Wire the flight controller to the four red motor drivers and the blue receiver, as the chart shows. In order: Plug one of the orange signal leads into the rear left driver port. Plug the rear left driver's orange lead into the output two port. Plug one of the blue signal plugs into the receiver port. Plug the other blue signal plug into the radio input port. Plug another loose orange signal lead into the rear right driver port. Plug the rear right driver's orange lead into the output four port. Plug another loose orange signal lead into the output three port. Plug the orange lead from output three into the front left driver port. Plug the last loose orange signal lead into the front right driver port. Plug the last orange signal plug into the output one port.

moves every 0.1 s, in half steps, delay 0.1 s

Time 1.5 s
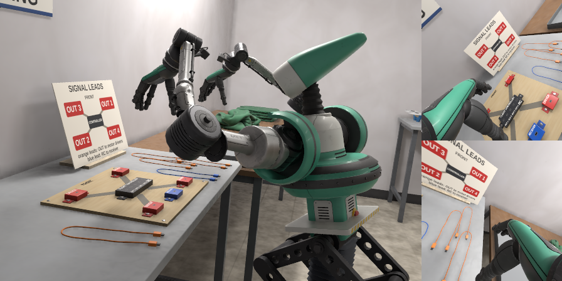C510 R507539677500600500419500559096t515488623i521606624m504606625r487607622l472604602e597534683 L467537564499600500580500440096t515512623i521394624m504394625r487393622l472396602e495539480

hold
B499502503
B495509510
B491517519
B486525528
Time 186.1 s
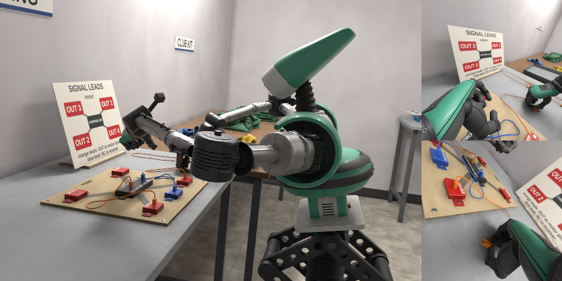C510 R488604635500600498408499461000t518537607i519552608m506544574r490540566l479539560e576539696 L458570585540570560575512435012t518472606i518434607m507457574r490460566l479461560e507549473

Rt501507496i501493496m500500497r500500497
Rt501508496m500500497r500500497l501500497
Rm500500497r500500497
Ri501494497m500500497r500500497l501500498
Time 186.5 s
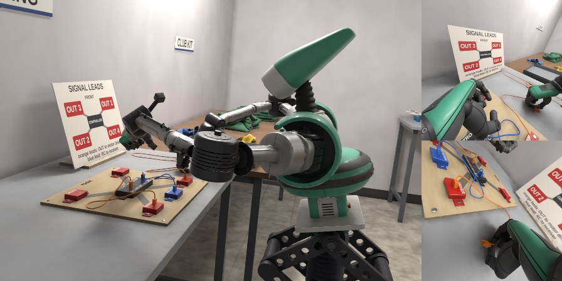C510 R488604635500600498408500461000t518538606i519551607m507544571r490540564l479539558e576539696 L458570585540570560575512435012t518472606i518434607m507457574r490460566l479461560e507549473

Rm500500497r500500497l500500498
Rm500500497r500500497l500500498
R502500499 L501500502
R502496499m500500497r500501497l500501498
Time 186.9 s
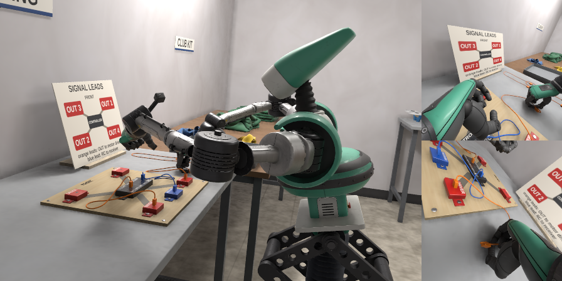C510 R488604635500600498408500461000t518538606i519551607m507544567r490540560l479540555e576539696 L458570585540570560575512436012t518472606i518434607m507457574r490460566l479461560e507549473

R502488499 L499500503
R500480500t501505498i501495498m500500497r500501498l500501498e504490499 L498500501500502500500
R499472496496504501500t500503499i500497499m500501498l500501498e506490500 L500500500
R496464491493508503500m500501499r499501499l500501499e509490501
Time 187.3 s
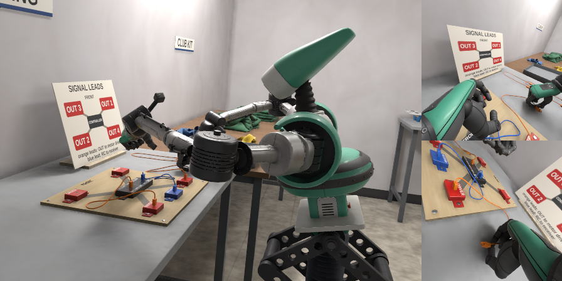C510 R488602635501600498408500461000t518538606i519551607m507544565r490541558l479541553e577538696 L458570586540570559575512435012t518472606i518434607m507457574r490460566l479461560e507549473

R492456486488516503500m500500501r499501500
R488456481483522505500l500500501
R487458477479526506500
R486456475480528508500
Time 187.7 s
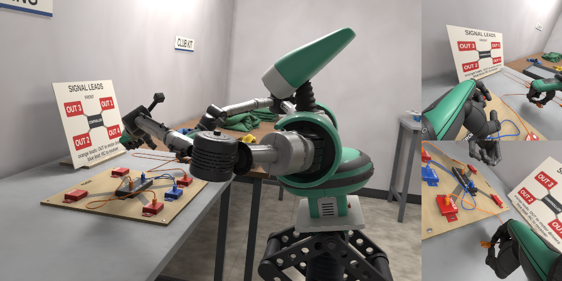C510 R486593631497599487404493474000t517538607i519551608m507544564r490542557l478541552e578536696 L458570586540570559575512435012t518472606i518434607m507457574r490460566l479461560e507549474

R486456475480528508500
R487456473479528506500
R486462471477530507500
R483468468477530507500
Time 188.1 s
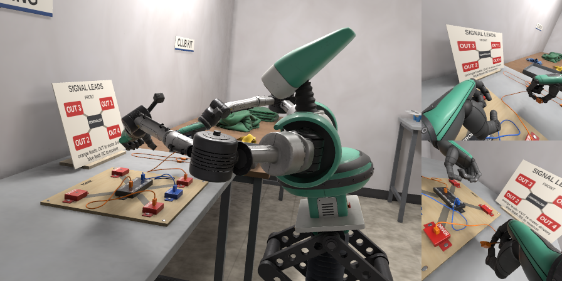C510 R483584626489596475401487493000t517538607i519551608m507544565r490542557l478541552e577535695 L458570586540570559575512435012t518472606i518434607m507457574r490460566l479461560e507549473

R482478464479528506500e473482487
R479482459480528508500
R479486457480528508500
R478486455477530507500
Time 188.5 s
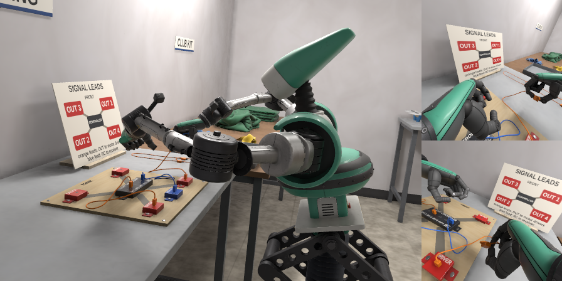C510 R479579618478591464403483517000t517538607i519551608m507544565r490542557l478541552e572532693 L458570586540570559575512435012t518472606i518434607m507457574r490460566l479461560e507550473

R478488455477530507500
R478488455477530507500
R476488456478528509500
R478488455480528508500e443492464
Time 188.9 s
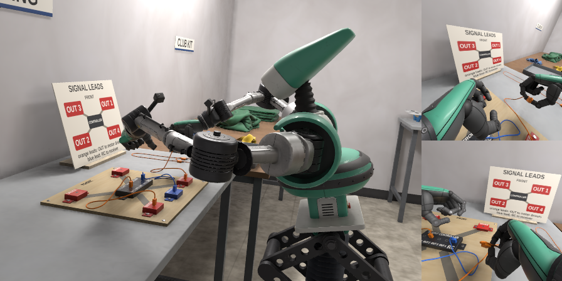C510 R473576607463581455411483543000t517538607i519551608m507544565r490542557l478541552e559531687 L458570586540570559575512435012t518472606i518434607m507457574r490460566l479461560e507550473

R481488456479528506500e447488465
R482488460479526506500
R486492469485520506500
R490494480491512504500
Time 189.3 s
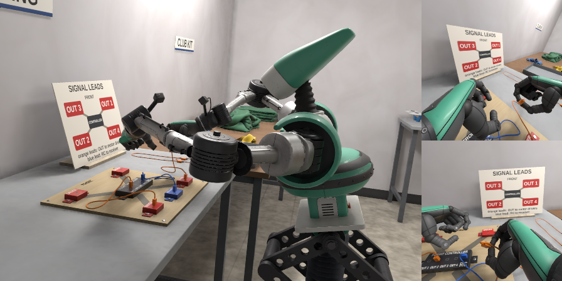C510 R469573599452573452421486559000t517538607i519551608m507544565r490542557l478541552e551529681 L458570586540570559575512435012t518472606i518434607m507457574r490460566l479461560e507550473

R496498491496506501500
R499498498498502501500
hold
hold
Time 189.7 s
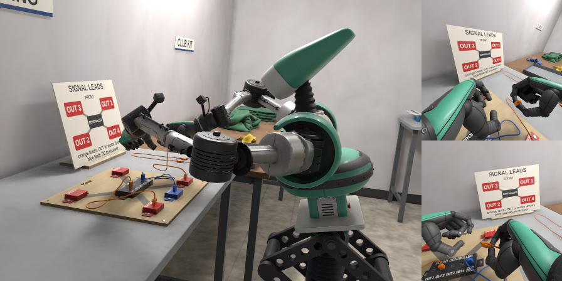C510 R467572596448571452425488565000t517538607i519551608m507544565r490542557l478541552e547529678 L458570586540570559575512435012t518472606i518434607m507457574r490460566l479461560e507550473

hold
hold
hold
hold
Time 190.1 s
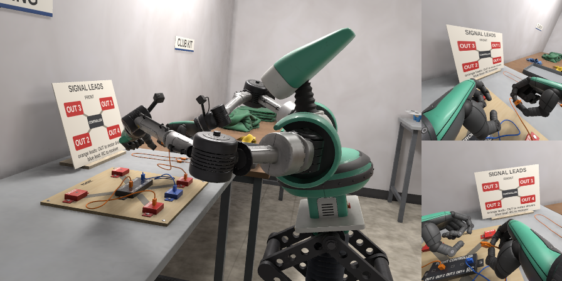C510 R467572596448570452425488564000t517538607i519551608m507544565r490542557l478541552e547529679 L458570586540570559575512435012t518472606i518434607m507457574r490460566l479461560e507550473

hold
hold
hold
hold
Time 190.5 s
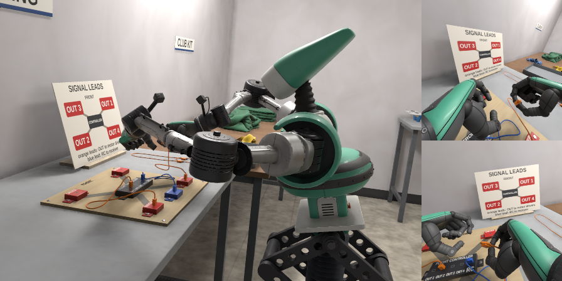C510 R467572596448570452425488564000t517538607i519551608m507544565r490542557l478541552e547529679 L458570586540570559575512435012t518472606i518434607m507457574r490460566l479461560e507550473

hold
hold
hold
hold
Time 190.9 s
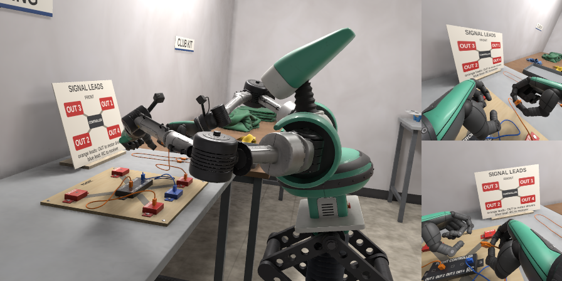C510 R467572596448570452425488564000t517538607i519551608m507544565r490542557l478541552e547529679 L458570586540570559575512435012t518472606i518434607m507457574r490460566l479461560e507550473

L508496503500494506500
L518494508503486512500
L531492514502478516500e523474476
L539490517504474520500e526464475
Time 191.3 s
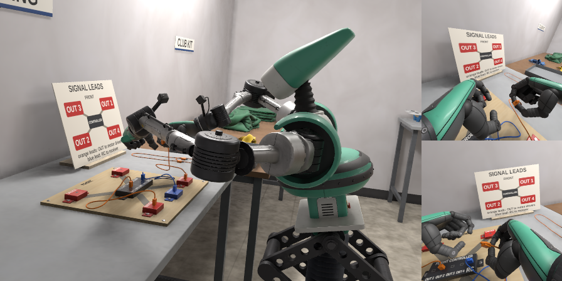C510 R467572596448570452424488564000t517538607i519551608m507544565r490542557l478541552e547529679 L459570587535571562577516439012t518472606i518434607m507457574r490460566l479461560e509549472

L542488518505474519500
L538490519505478517500
L529492525505484513500
L522496528503490507500
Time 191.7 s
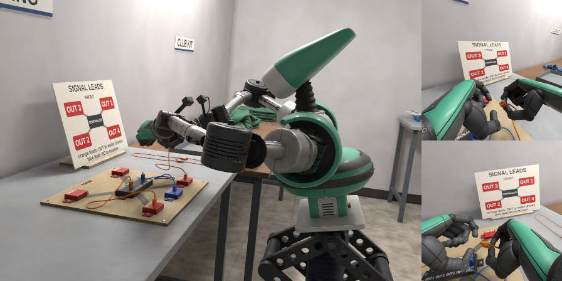C510 R467572596448570452425488564000t517538607i519551608m507544565r490542557l478541552e547529679 L466568591513572568584528454012t518472606i518434607m507457574r490460566l479461560e513542467

L514502525
L507506517
L501504508
L499500503
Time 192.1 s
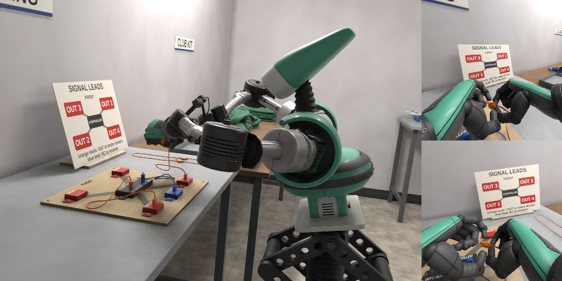C510 R467572597448570452425488564000t517538607i519551608m507544565r490542557l478541552e547529679 L470568596508572569585532458012t518472606i518434607m507457574r490460566l479461560e511543470

hold
hold
L501500502t500496500i500504500
L501502502t500495500i500505500
hold
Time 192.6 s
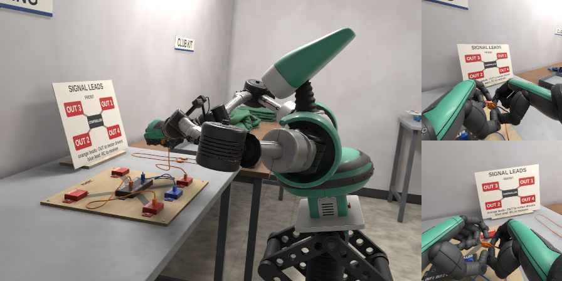C510 R467572596448570452425488564000t517538607i519551608m507544565r490542557l478541552e547529679 L469569596508572569585532458008t518469606i518437608m507457574r490460566l479461560e510543470

Li501505500
Li501505500
Lt500499500i501505500
Lt500498500i500505500
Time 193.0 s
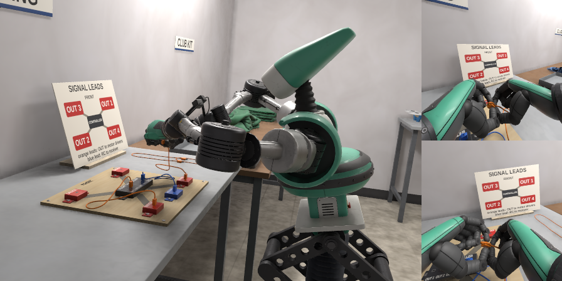C510 R467572596448570452425488564000t517538607i519551608m507544565r490542557l478541552e547529679 L469569596508572569585532458002t518467606i519442608m507457574r490460566l479461560e510543470

Lt500497500i500505500
Lt500496500i500505500
Lt500497498i501504498
Lt501488493i502511492m500500497r500500498l500500498
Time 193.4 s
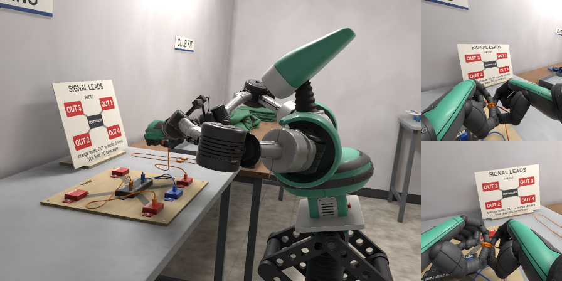C510 R467572596448570452424488564000t517537607i519551608m507544565r490542557l478541552e547529679 L469569596508572569585532458000t518465607i519445609m507457574r490460566l479461560e510543470

Lt503481487i505518485r500500497
Rt501505498i501496498 Lt503479486i504520483m500500497l501500497
Rt501506497 Lt503479486i502522483m500500497r500500497
Rt501507496i501495497m500501499r500501499l501500499 Lm500500497r500500497l501499497
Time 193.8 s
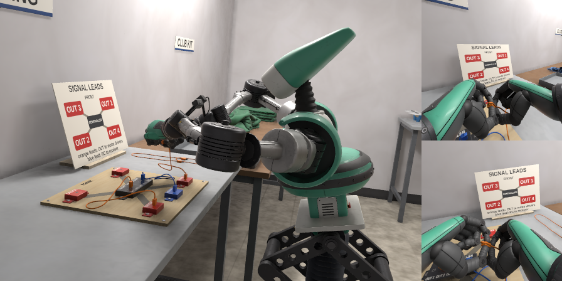C510 R467572596448570452425488564000t517537607i520550608m507544565r490542557l478541552e547529679 L469569596508572569585532458000t517464606i519445608m507457570r490460563l479461557e510543470

Rt501508496i501494496 Lm500500497r500500497
Rt501509496l500500499 L502500499i505522482m500500497r500500497l500500498
Ri502493496m500500499 Lm500500497r500500497l500500498
Rt502509495r500500499
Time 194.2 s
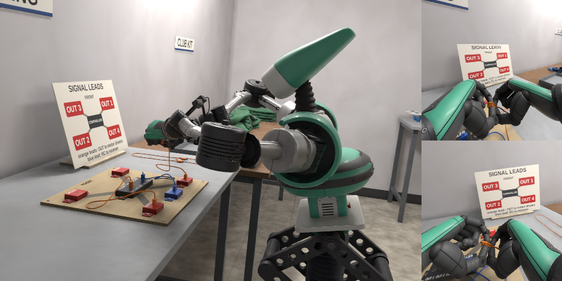C510 R467573596448570452425488564000t517537607i519550607m507545564r490543557l478541551e547529679 L469569596508572569585532458000t517463606i519445609m507456567r490460560l479461554e510543470

Lm500500497r500499498l500499498
hold
hold
Lm500499499r499499499l500499499
hold
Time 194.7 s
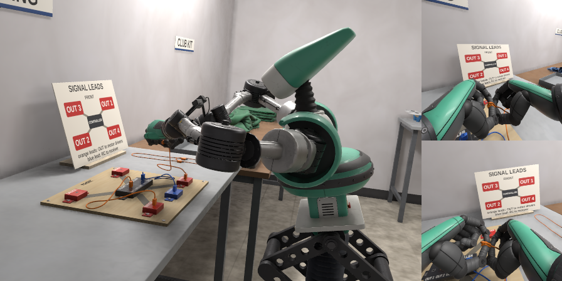C510 R467573596448570452425488564000t517537607i519550607m507545563r490543556l478541551e547529679 L469569596508572569585532458000t518463606i519445609m507456564r491459557l479460552e510543470

hold
Rt501509496i501494496 Lr500499499l500499499
Rt501507497i501495497
R501502502t501506498i500496498
R500506504t502505498i499497498
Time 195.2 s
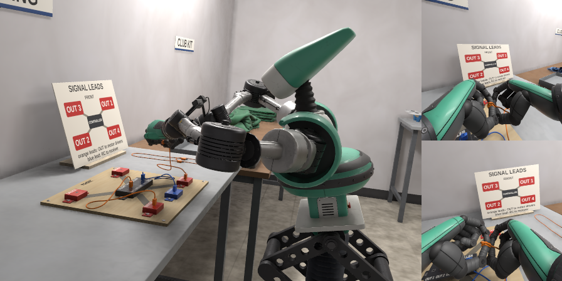C510 R467572596448570452425488564000t516537607i521550607m507545563r490543556l478541551e547529679 L469569596508572569585532458000t518463606i519445609m507455563r490458556l478458551e510543470

R499510509m500500502r500500501l501500501
R501512513t501505498i500498499m500499503r500499502
R505506513503500497500t501503498r500499503l501499502
R512498515504500494500t500502499m500499503l501499502
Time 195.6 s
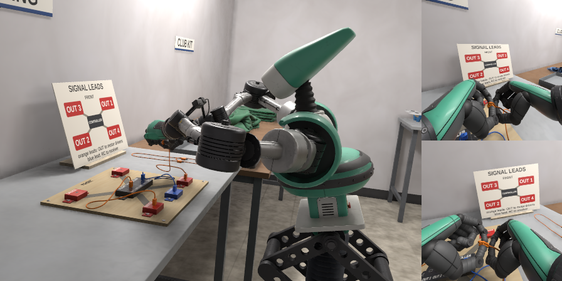C510 R467574598447570452425488565000t517539606i520549607m507545565r490542557l478541552e548530680 L470569596508572569585532458000t518463606i519445609m507455563r490458556l478458551e510543470

R517486517508502493500r500500502l500499502
R520476518510502492500m499500502r500500502l500500502
R519468514513502490500m499500502
R517462510515502488500l501500501
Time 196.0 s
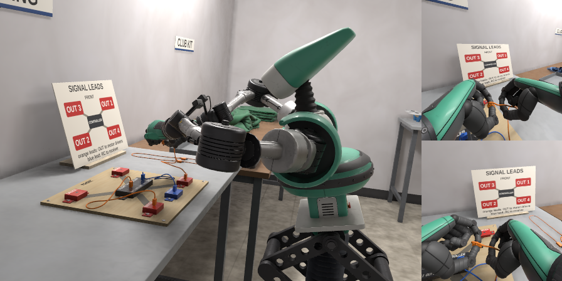C510 R470572602451575456425488565000t517539606i519550608m507544567r490542560l478540554e551528681 L470569596508572569585532458000t518463606i519445609m507455563r490458556l478458551e510543470

R513458506515502488500r500499501
R509456501516502485500m500500501
R504456494516504485500l500500501
R499456487518504484500
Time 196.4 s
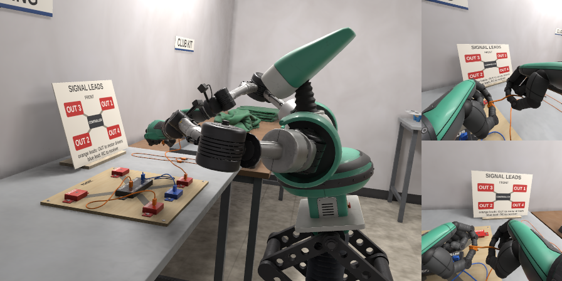C510 R473564604457584466424488564000t517539606i519550608m506543569r490541561l479540555e552521679 L470569596508572569585532458000t518463606i519445609m507455563r490458556l478458551e510543470

R493458481518502486500 Lt503479486i505522481r500499500
R489460477518502486500e479460448
R486466471518504484500 Le501492502
R488472468516504485500
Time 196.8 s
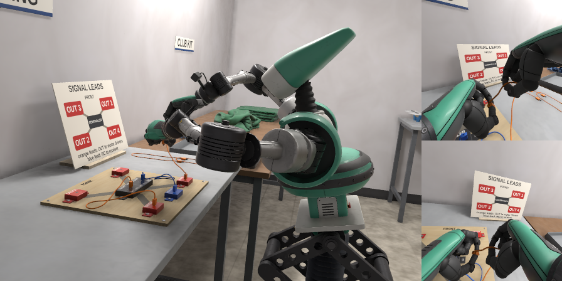C510 R473556600466591478424488564000t517539607i519550608m506543569r490541562l478540556e548513670 L470569596508572569585532458000t518463606i519445609m507455563r490457556l478458551e510543470

R491478471513502490500m500500501r500500501
R492488480510500492500
hold
R499496498m500501501
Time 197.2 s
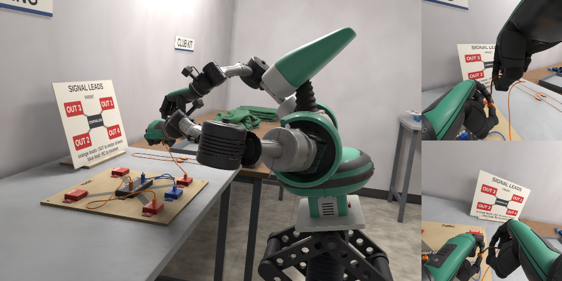C510 R470551595475596488424488564000t517538607i519550608m506543569r490541562l478540556e543508658 L470569596508572569585532458000t518463606i519445609m507455563r490457556l478458551e511542470

hold
hold
hold
hold
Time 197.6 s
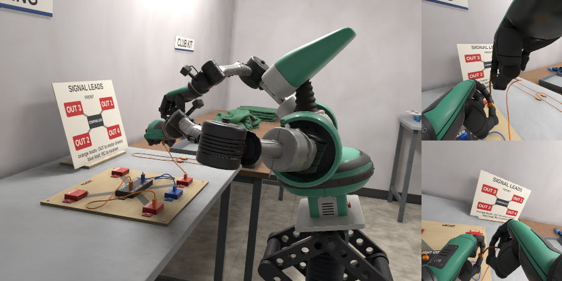C510 R470551595475596488424488564000t517538607i519550608m506544570r490541562l478540556e544508659 L470569596508572569585532458000t518463606i519445609m507455563r490457556l478458551e511542470

R500500500 Lt503479487i505523480
Rt500498502i499504502m500500501l501499501
R502498499t499486506i497518506m500500502r500500502l500500501
Rt497476507i496528506m500499503l500500502
Rt498477504i497527504m500500502r500500502l500500502
Rm500500502r500500502
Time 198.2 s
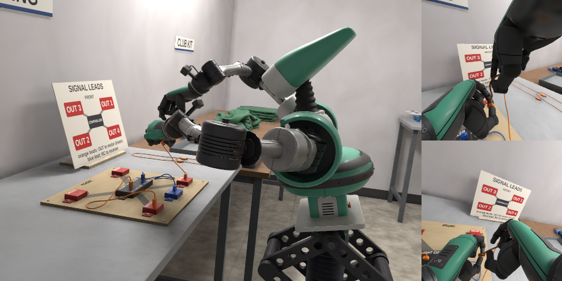C510 R470551595475596488424488564014t515526612i517566613m506543572r490541564l478540558e544508659 L470569596508572569585531458000t518464606i519445609m507455563r490457556l478458551e511542470

Rt500493500
hold
hold
R504494505t501500500
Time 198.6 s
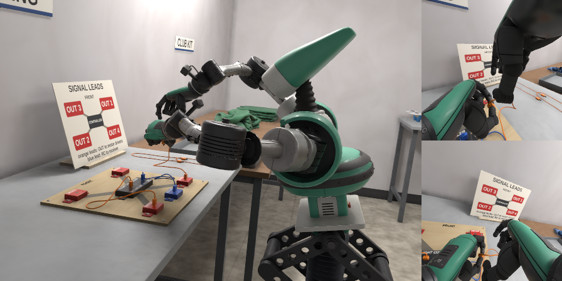C510 R470551595475596488424488564037t514511614i515582614m506543574r490541566l478540559e544508659 L470569596508572569585532458000t518464606i519445609m507455563r490457556l478458551e511542470

R511488511
R521480520
R530476527500498500500
R526486522499490503500 L495502493496498500500
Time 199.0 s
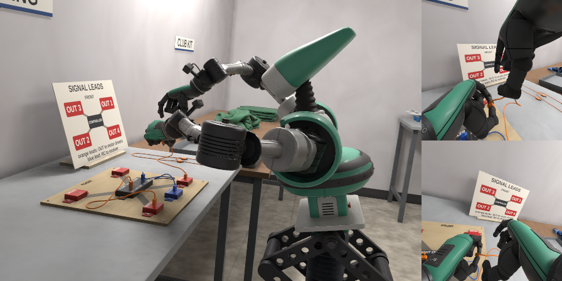C510 R473549597475596488424488564037t515511614i515582614m506543574r490541566l478540559e546508661 L469569596508572569585532458000t518464606i519445609m507455563r490457556l478458551e511542470

R516506513499482503500 L489506483491496499500
R504528500499474503500 L479512469484490498500
R496542491498466505500 L467518455475486497500
R493548488498462505500 L462522446470484495500
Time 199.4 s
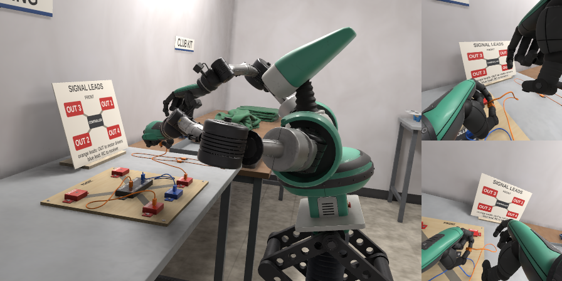C510 R476551599474595483416486552037t515511614i515582614m506543574r490541566l478540559e550512671 L466571591505577563588527460000t518464606i519445609m507455563r490457556l478458551e512541469

R491550488498462507500 L460526443468482495500
R490550487498462507500 L461528444466482496500
R492550486496462506500 L463532450466482496500
R492550486496462506500 L471540464468482495500e484482519
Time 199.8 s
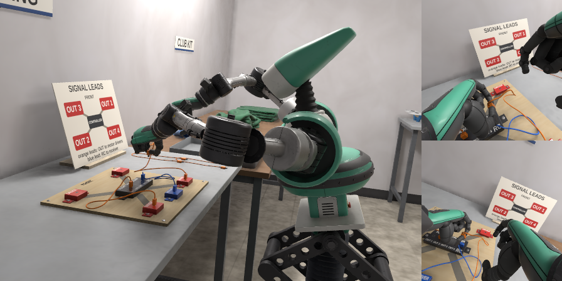C510 R474560597475594476406483530037t515511614i515582614m506543574r490541566l478540559e550519676 L458576580501589546592517466000t518464606i519445609m507455563r490457556l478458551e512539469

R490552487496462506500 L481550479470482495500e479480530
R490550487496462506500 L493546492475486497500
R490550487497462508500e501534514 L497534499482490498500
R491546488498464507500 L500516500
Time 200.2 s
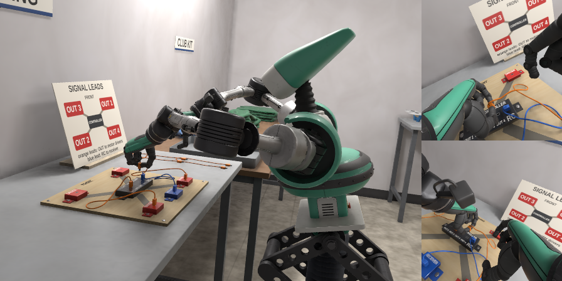C510 R472571593480592468402479503037t515511614i515582614m506543574r490541566l478540559e551528681 L454586574500596527596507475000t518464606i519445609m507455563r490457556l478458551e509537474

R494546491498466505500 L502506499
R496536495498474505500
R497526499497482503500 L501500502498500501500
R500512500499490503500
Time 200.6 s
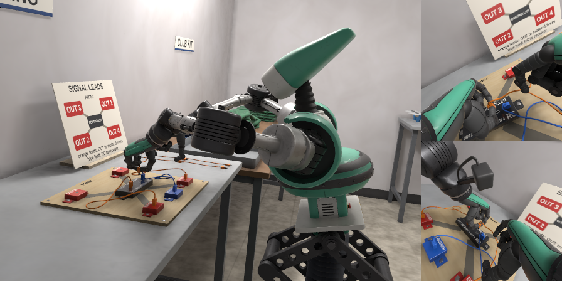C510 R471581591484591462405475480037t515511614i515582614m506543574r490541566l478540559e551534683 L454589574500597523597506476000t518464606i519445609m507455563r490457556l478458551e507536476

hold
hold
hold
Rt504505503i506493504 Lt504479488i506523479
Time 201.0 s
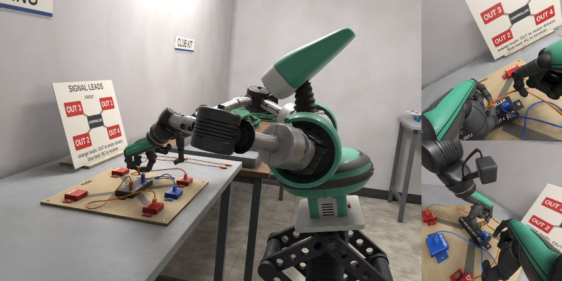C510 R471582591484591461407473476037t515511614i515582614m506543574r490541566l478540559e551535684 L454589574499597522597506476000t518464606i519445609m507455563r490457556l478458551e507536476

Rt505523501
Rt505531499i504493503
Rt503532497i500494503
Rt503531492
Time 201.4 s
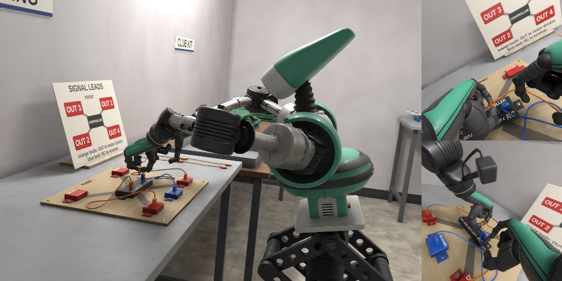C510 R471582591484591461407473476009t520535615i521575618m506543574r490541566l478540559e551535684 L454589574499597522597506476000t519465607i519447608m507455563r490457556l478458551e507536476

Rt503530488i499499502 Lt502477485i505521481
Rt503529484i500503502
Rt503524482i500504502
Rt503516483i500504502
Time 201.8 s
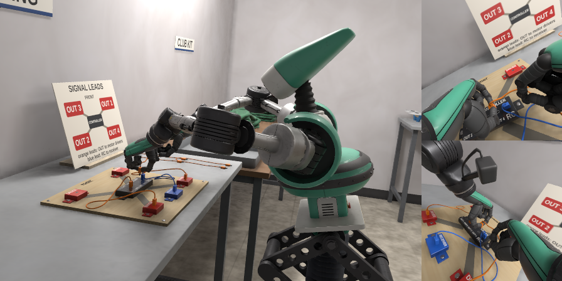C510 R471582591484591461407473476000t524571602i520575622m506544574r490541566l478540559e551535684 L454589574499597522597506476000t519465608i519447608m507455563r490457556l478458551e507536476

Ri500503502
Ri500502502
Ri500502502l500499501
Ri500502502 L502500499
